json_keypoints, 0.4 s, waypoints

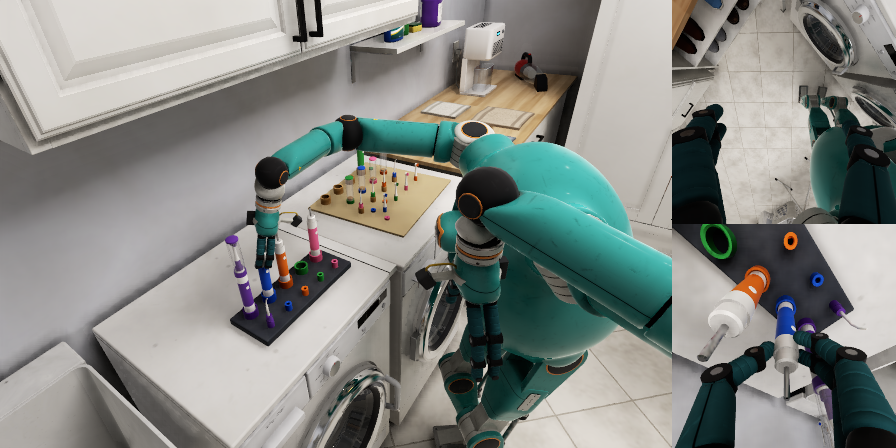R 608 -88 150, 26 4 -97, -14 99 1, 19, tips 0 -18 145, 12 18 147, -12 18 146. L 246 312 277, 0 1 -100, 0 -100 -1, 126, tips 0 75 145, 12 -74 147, -12 -74 147. Base. Camera 446 726 772, -3 -83 -55, -99 8 -7
{"right": {"points": [576.9, -93.0, 266.1, 610.3, -107.0, 150.1, 604.8, -68.6, 150.3], "thumb": [0.0, -17.7, 145.4], "index": [11.5, 18.2, 147.0], "middle": [-11.5, 18.3, 146.1]}, "left": {"points": [245.8, 310.9, 397.2, 246.0, 238.9, 276.6, 245.7, 385.0, 277.9], "thumb": [0.0, 75.1, 145.4], "index": [11.5, -74.1, 146.5], "middle": [-11.5, -74.1, 146.5]}, "base": [0.0, 0.0, 0.000]}

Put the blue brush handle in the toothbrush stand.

{"right": {"points": [576.3, -92.7, 266.0, 610.0, -108.9, 150.0, 603.9, -66.1, 150.3], "thumb": [0.0, -20.7, 145.6], "index": [11.5, 20.9, 147.1], "middle": [-11.5, 20.7, 146.5]}, "left": {"points": [245.8, 311.0, 397.1, 246.0, 239.1, 276.4, 245.6, 385.2, 277.7]}}
